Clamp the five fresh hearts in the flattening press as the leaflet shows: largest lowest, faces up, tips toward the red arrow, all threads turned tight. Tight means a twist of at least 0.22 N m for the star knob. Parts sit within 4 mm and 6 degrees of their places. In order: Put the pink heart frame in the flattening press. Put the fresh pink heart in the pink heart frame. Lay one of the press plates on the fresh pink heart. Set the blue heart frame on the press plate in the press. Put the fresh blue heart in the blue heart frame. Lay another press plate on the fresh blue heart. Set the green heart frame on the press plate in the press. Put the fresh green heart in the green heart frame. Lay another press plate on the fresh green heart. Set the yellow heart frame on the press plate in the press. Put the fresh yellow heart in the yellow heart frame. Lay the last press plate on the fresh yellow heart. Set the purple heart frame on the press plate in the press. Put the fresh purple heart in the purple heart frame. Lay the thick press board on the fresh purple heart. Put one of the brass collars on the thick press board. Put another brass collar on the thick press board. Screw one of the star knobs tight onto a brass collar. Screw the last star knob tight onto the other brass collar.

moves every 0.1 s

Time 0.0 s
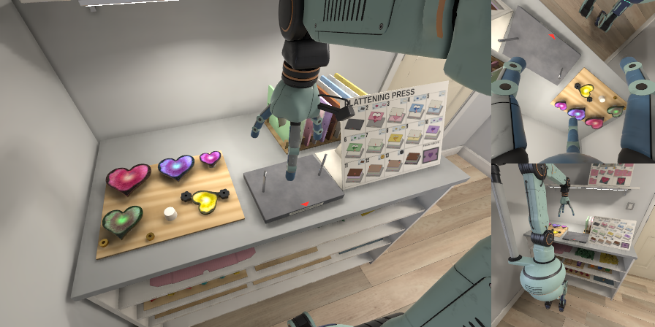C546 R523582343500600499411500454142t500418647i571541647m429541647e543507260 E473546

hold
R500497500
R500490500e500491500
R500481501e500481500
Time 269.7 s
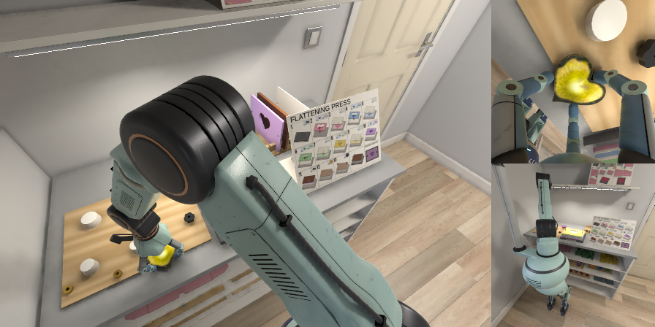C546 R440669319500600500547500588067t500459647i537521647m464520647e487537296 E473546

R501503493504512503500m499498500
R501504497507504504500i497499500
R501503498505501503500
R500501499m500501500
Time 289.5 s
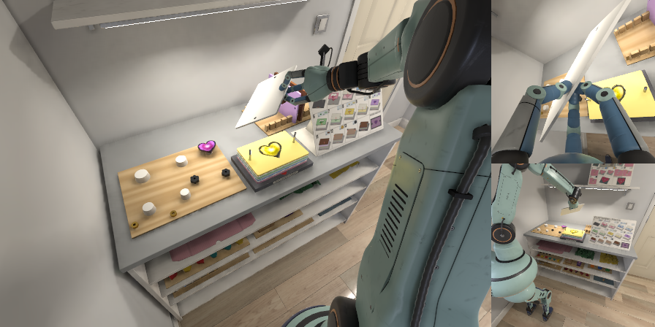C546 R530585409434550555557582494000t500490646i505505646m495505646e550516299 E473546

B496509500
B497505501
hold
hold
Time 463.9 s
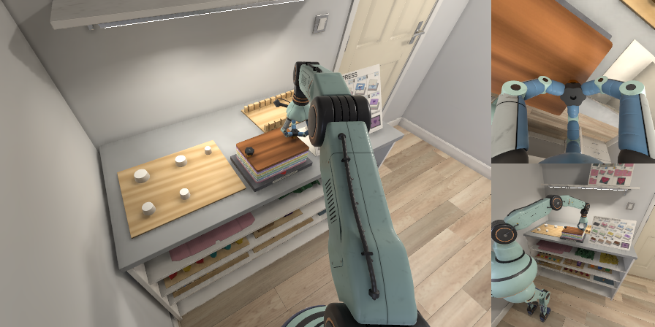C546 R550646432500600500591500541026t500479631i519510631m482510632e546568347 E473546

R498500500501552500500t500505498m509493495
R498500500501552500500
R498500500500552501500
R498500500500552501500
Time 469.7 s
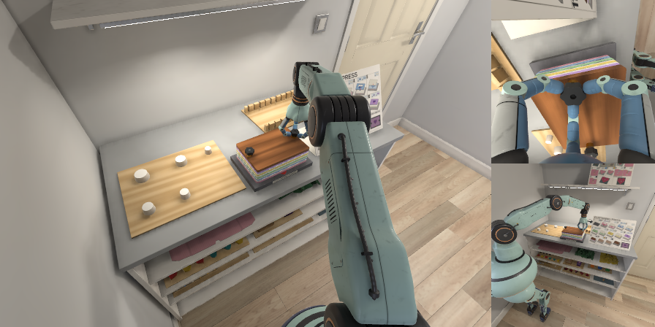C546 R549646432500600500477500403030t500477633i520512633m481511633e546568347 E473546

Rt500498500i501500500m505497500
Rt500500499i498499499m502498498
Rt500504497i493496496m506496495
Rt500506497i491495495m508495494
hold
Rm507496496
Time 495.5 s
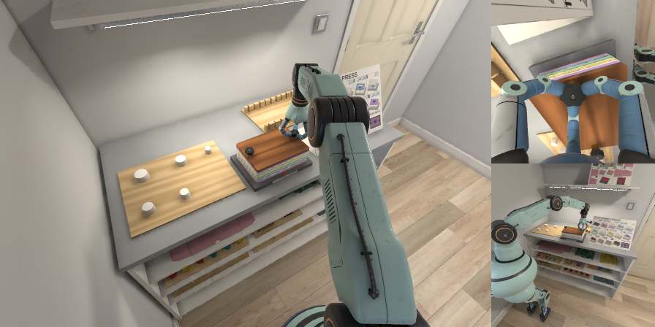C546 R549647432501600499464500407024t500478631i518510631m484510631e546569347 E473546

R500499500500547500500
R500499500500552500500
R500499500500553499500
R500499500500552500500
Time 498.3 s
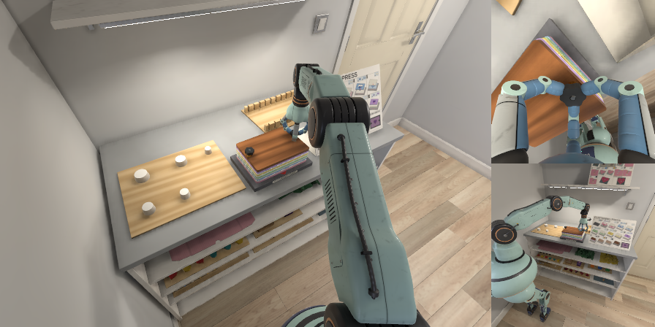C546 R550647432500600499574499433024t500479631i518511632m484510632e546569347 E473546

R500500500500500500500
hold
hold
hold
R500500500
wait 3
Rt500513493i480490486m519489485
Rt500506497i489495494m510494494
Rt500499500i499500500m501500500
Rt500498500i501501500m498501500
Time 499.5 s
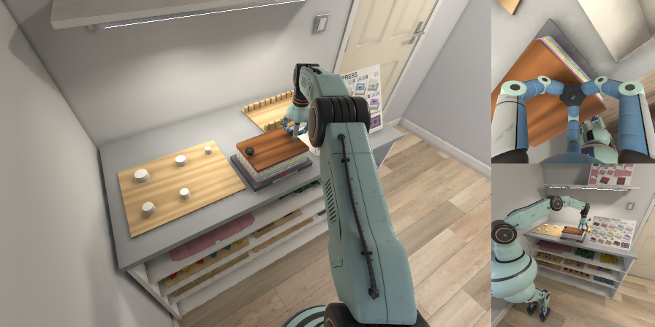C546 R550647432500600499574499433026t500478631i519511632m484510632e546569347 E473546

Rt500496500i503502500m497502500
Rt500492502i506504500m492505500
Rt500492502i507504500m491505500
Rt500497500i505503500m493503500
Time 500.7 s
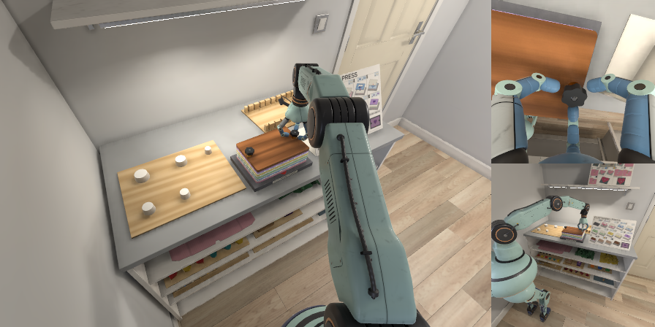C546 R550647432501600499597500526043t500471632i526515632m474515632e546569347 E473546

R500500500500451501500
R500500500500451501500
R500500500500451500500
R500500500500451500500
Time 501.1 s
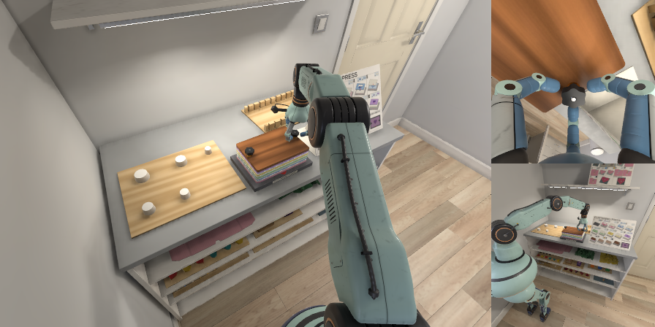C546 R550647432500600499560501580043t500471632i526515632m474515632e546569347 E473546

R500500500500451500500
R500500500500464500500
R500500500500484500500
hold
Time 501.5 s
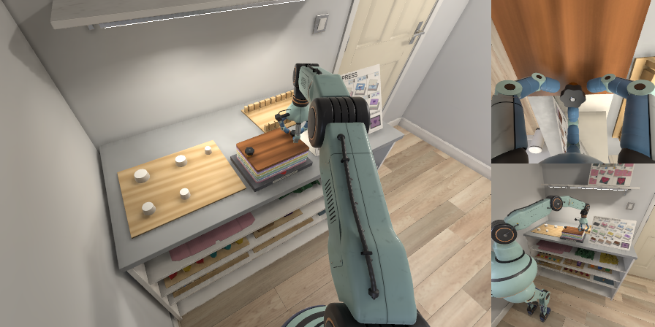C546 R549647432500600499503501600043t500471632i526515632m474515632e546569347 E473546

hold
Rt500505500i496498500m504498500
hold
Rt500505500m504498500
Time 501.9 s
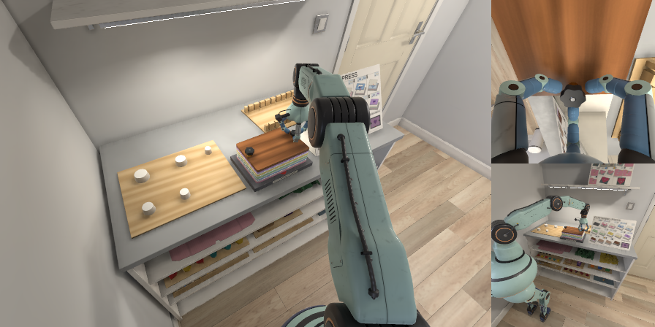C546 R550647432500600499504501600036t500475632i523514632m477514632e546569347 E473546

Rt500503500i496498500m504498500
Rt500503500i496498500m504497500
Ri496498500
Rt500503500i496497500m499500500
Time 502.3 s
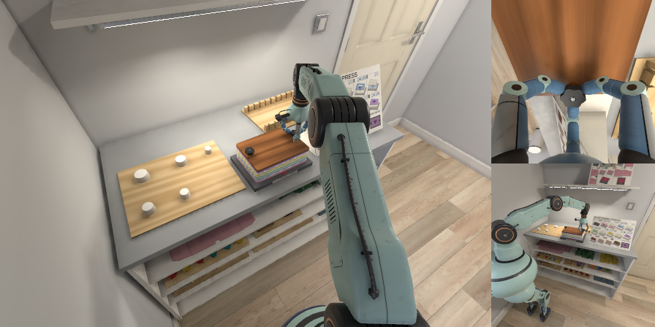C546 R550647432500600499504501600029t500478632i519511632m480512633e546569347 E473546

Rt500498500i496497500m499500500
Rt500502498i496497497m506497497
Rt500507496i490494493m513492493
Rt500509495i489493491m514492491
Rt500509495i487492491m515492491
Rt500510495i486492490m515491490
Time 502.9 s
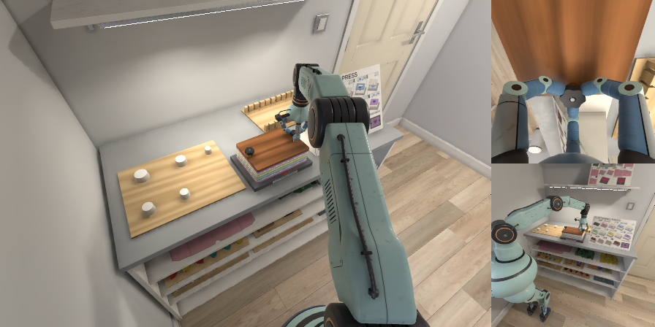C546 R550647432500600499504501600026t500479631i517510631m481511632e546569347 E473546

Rt500510494i485491489m516491489
R500499499500501500500t500512493i483490488m518490487
R500499499500507500500t500510494i485491489m517491489
R500499500500513500500i485491490m516491489
R500499500500515500500t500511494i483491488m517489488
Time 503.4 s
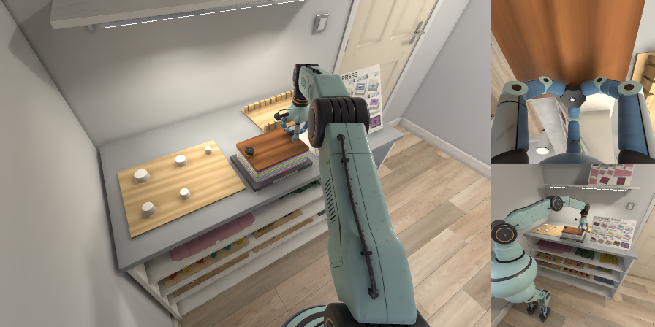C546 R550647432500600499514501599025t500479631i518509631m483512631e546569347 E473546

R499499499500515500500t500513492i480491485m518487485
R499499499500516500500i479491485m519486485
R499499500500516500500
R499499500500516500500t500513492
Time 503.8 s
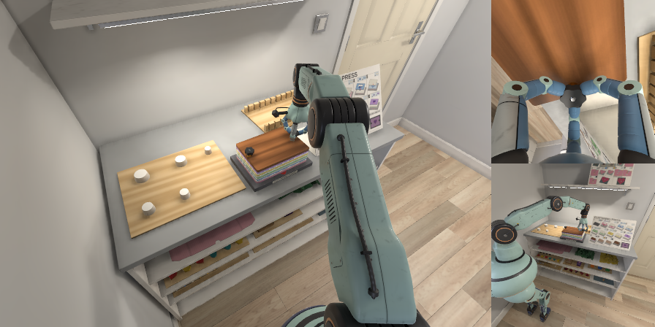C546 R550647432500600499537501593024t500480631i518509631m483512631e546570347 E473546

R499499500500516500500
R499499500500516500500
R499499499501516500500
R499499499501516500500
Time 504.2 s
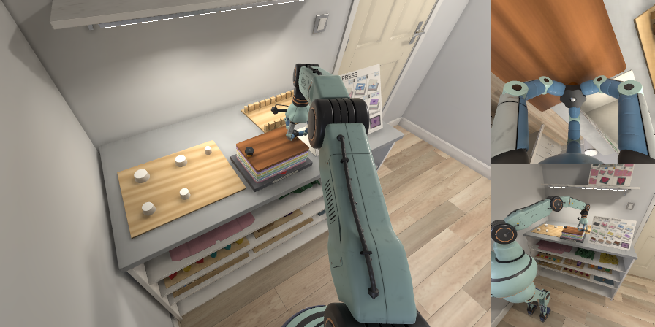C546 R550647432500600499558501582024t500480631i518509631m483512631e546569347 E473546

R499499500500516500500
R499499500500516500500i478492485m518485485
R499498499500516500500
R499499499500516500500
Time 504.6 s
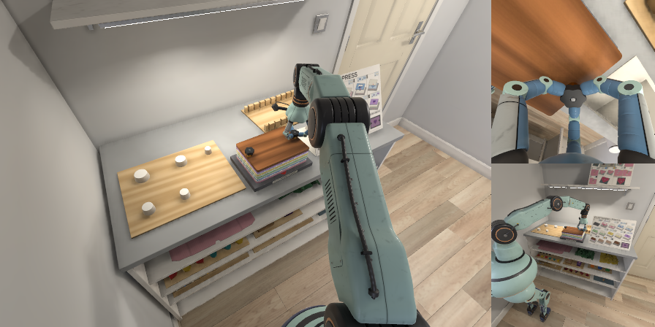C546 R550647432500600499575501566024t500480631i518509631m483512631e546569347 E473546

R499499500500516500500
R499498499500516500500
R499499499500516500500
R499499499500516500500
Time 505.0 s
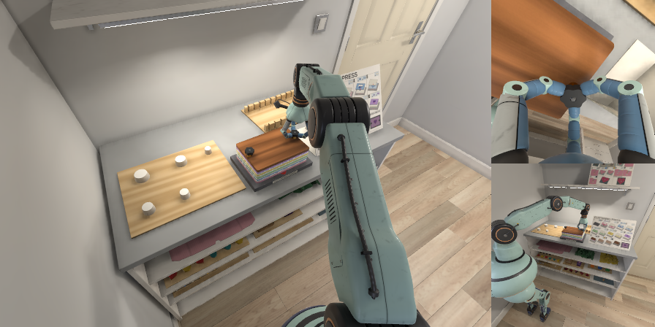C546 R550647432500600499587501549024t500480631i518509631m483512631e546569347 E473546

R499498499500516500500
R499499499500516500500
R499499499500516500500
R499498499500516500500
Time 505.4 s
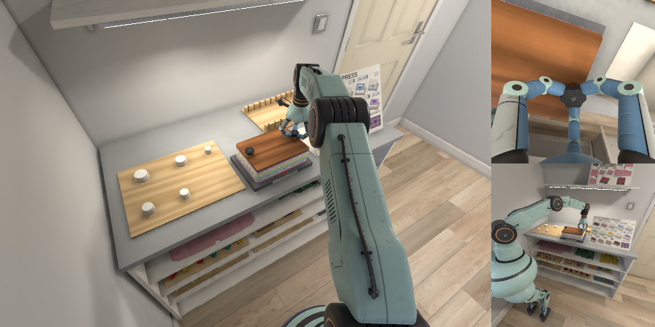C546 R550648432499600499597501524024t500480631i518509631m483512631e546569347 E473546

R499498499500516500500
R499499499500516500500i477493484m517484484
R499499499500516500500
R499498499500516500500
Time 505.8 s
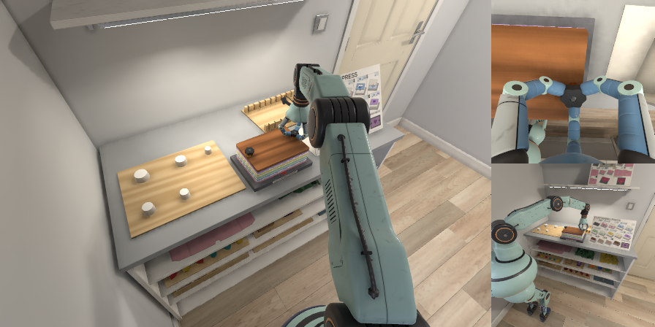C546 R550648432499600499600501500024t500480631i518509631m483512631e546569347 E473546

R499498499500516500500
R499498499500516500500
R499498499501516499500
R499499499501516499500
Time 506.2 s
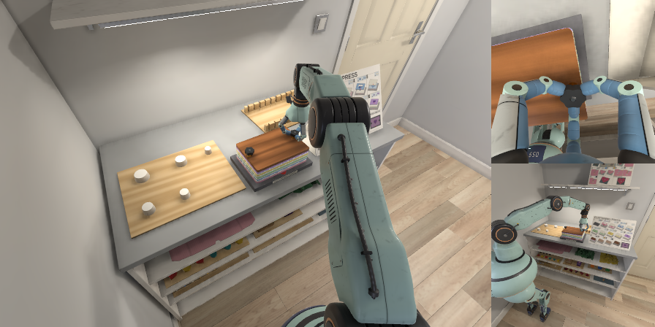C546 R550648432500600500597500477024t500480631i518509631m483511631e546569347 E473546

R499498499500516500500
R499498499500516500500
R499498499500517500500
R499498499500517500500
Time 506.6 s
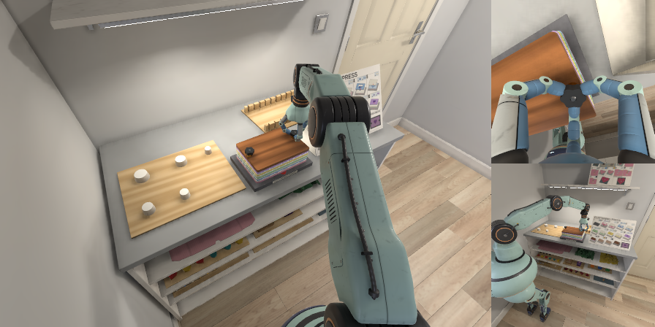C546 R550648432500600499589500454024t500480631i518509631m483512631e546569347 E473546

R499498499500515500500
R499498500500511500500t500514491i476496485m515482485
R500500500500498500500
R500500500500495500500
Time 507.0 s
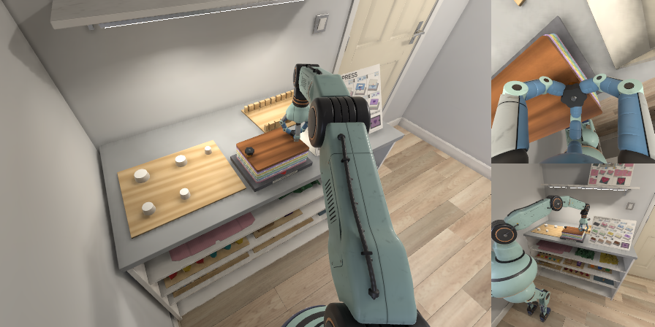C546 R550648432500600500584500446024t500480631i520507631m485513631e546569347 E473546

Ri475498485m513481485
hold
Rt501513491i474498484m514481485
Rt501511493i478496487m513485488
Rt500504498i491498497m505494497
Rt500499500i500500501m499500500
Rt500497500i502501500m498501500
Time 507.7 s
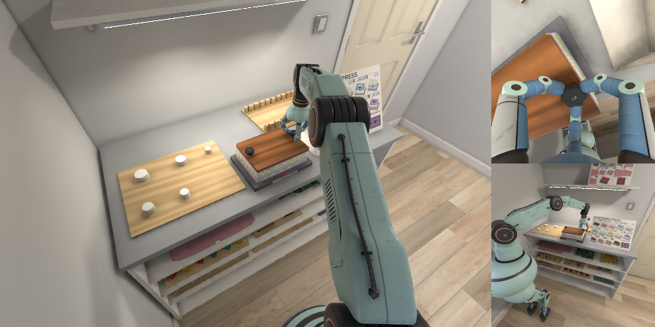C546 R550647432500600500585500447027t500478632i521508632m484514632e546569347 E473546

R500500500t500495500i503503499m496502499
Rt500488504i512510506m485506506
Rt500482512i522517516m474511516
Rt500481514i517513514m480508514
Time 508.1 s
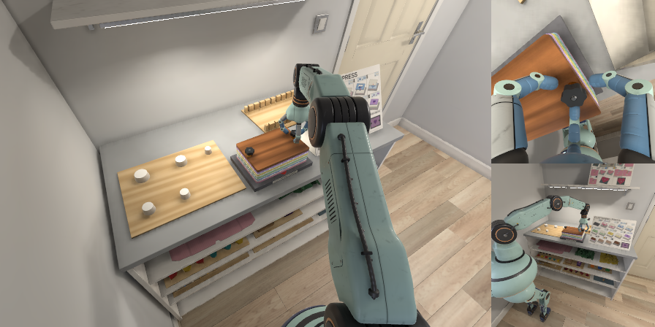C546 R550647432500600499584500446061t500464639i536519643m467521642e546569347 E473546

Ri509507508m489504508
Ri500501501m494501503
Rm493502503
Rm493502502
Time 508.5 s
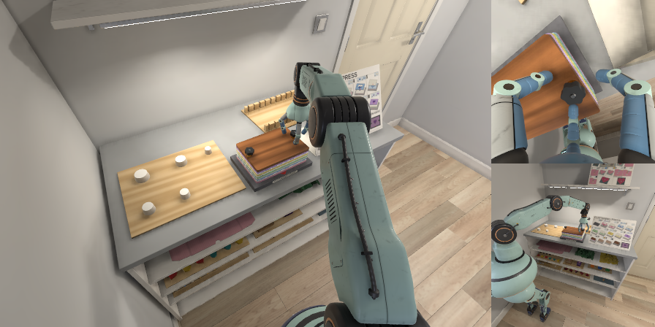C546 R550646432499600499584500446072t500456646i540523646m464521646e546569347 E473546

Rt500486500i496498500m497500502
Rt500499500i499500500m495502501
hold
Rm493502502
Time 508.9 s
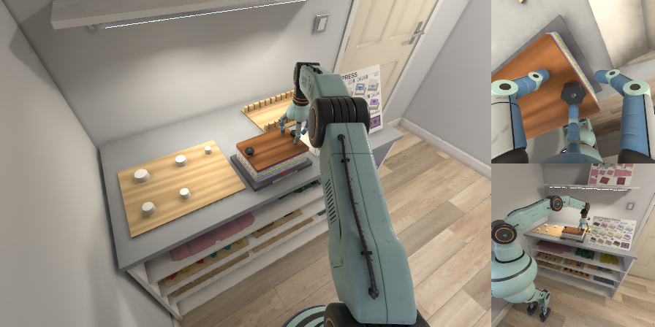C546 R550646432500600499584500446073t500453646i539523646m464522646e546569347 E473546

Rt500504500m493503502
R500503500i501500500m492503502
R500501500m491503502
R500492500m490503502
R500480500t500499500
R502470496m501500499
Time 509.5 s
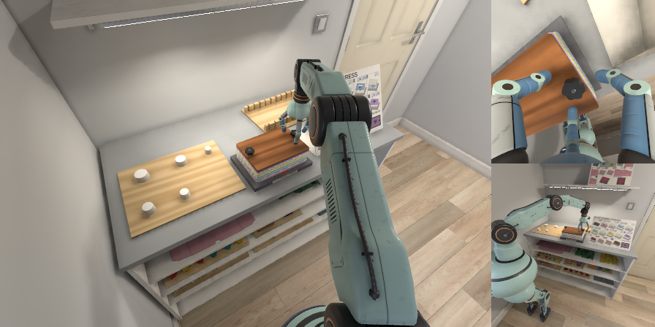C546 R550642432500600499584500446078t500455646i539523646m456524648e546567346 E473546

R505466491m504499499
R509461483m505499499
R513456477
R512461478
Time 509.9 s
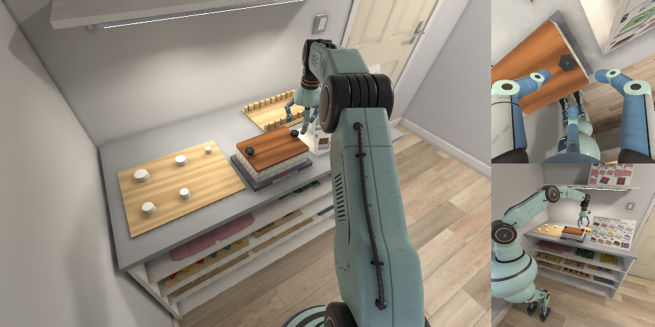C546 R553625425500600500584500446076t500454646i539523646m460523647e548552339 E473546

R509473484
R505486492
R502495498
hold
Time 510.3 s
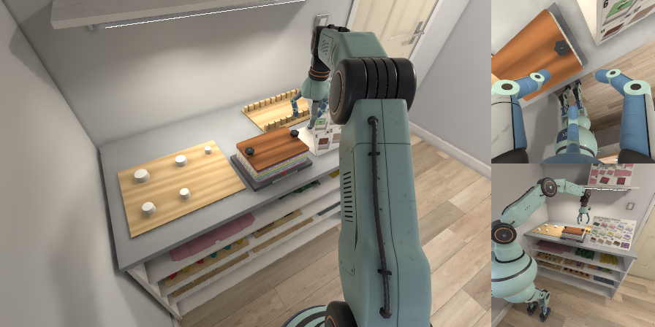C546 R556617421500600500584500446075t500454646i539523646m460523647e548545335 E473546

hold
hold
hold
hold
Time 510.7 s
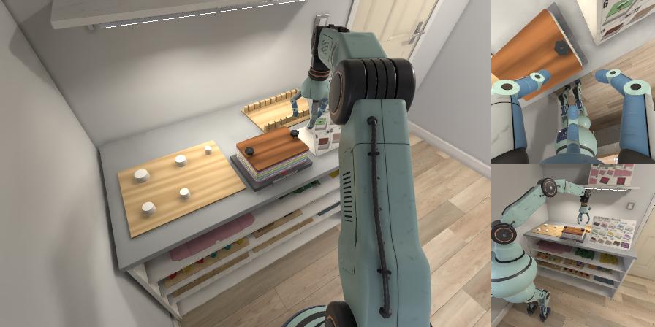C546 R556617421500600499584500446075t500454646i539523646m460523647e548546335 E473546

hold
hold
hold
hold
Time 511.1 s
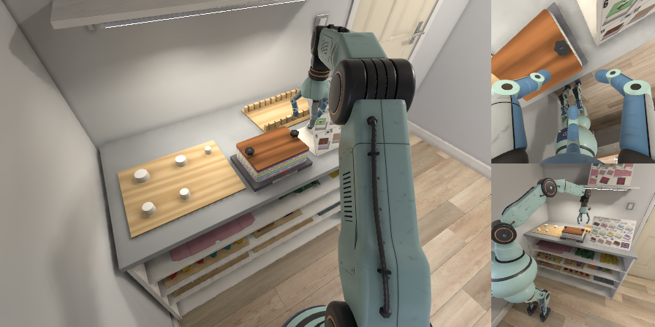C546 R556617421500600499584500446075t500454646i539523646m460523647e548546335 E473546

done
